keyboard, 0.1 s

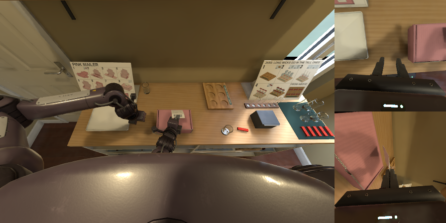R 64 590 294, 35 40 85, 0 -91 42, 0. L -166 600 288, 3 97 24, 99 0 -14, 32. Base. Head 0 60. Camera 762, 0 87 49, 100 0 0

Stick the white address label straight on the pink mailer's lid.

R> d1 f4 x1
